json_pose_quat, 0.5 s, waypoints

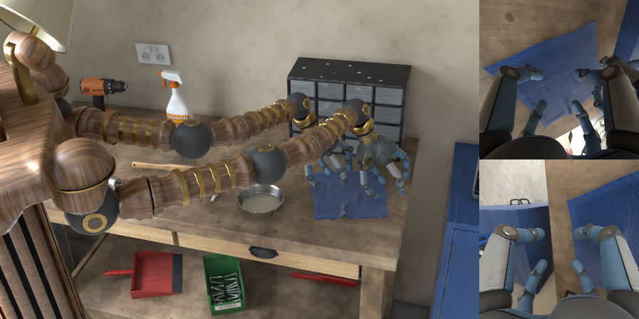R 1001 -194 958, 30 -32 -90, 9 95 -31, 85, tips 0 -52 179, 52 0 179, 0 53 179, -52 0 179. L 880 -59 956, 30 -32 -90, 95 2 31, 85, tips 0 52 179, 52 0 179, 0 -52 179, -52 0 178. Camera 7 -1371 2151, 31 76 -58, 90 -43 -9
{"right": {"position": [1.001, -0.194, 0.958], "rotation": [0.156, 0.020, 0.974, -0.163], "gripper": 0.085, "thumb": [0.000, -0.052, 0.179], "index": [0.052, 0.000, 0.179], "middle": [0.000, 0.053, 0.179], "ring": [-0.052, 0.000, 0.179]}, "left": {"position": [0.880, -0.059, 0.956], "rotation": [0.224, 0.701, 0.677, -0.002], "gripper": 0.085, "thumb": [0.000, 0.052, 0.179], "index": [0.052, 0.000, 0.179], "middle": [0.000, -0.052, 0.179], "ring": [-0.052, 0.000, 0.178]}}

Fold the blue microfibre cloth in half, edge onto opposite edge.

{"right": {"position": [1.004, -0.160, 0.952], "rotation": [0.174, -0.108, 0.968, -0.142], "thumb": [0.000, -0.052, 0.180], "index": [0.053, 0.001, 0.179], "middle": [0.000, 0.052, 0.179], "ring": [-0.053, 0.000, 0.179]}, "left": {"position": [0.861, -0.071, 0.951], "rotation": [0.225, 0.598, 0.768, 0.027], "gripper": 0.086, "index": [0.052, 0.000, 0.178], "middle": [0.000, -0.052, 0.178]}}
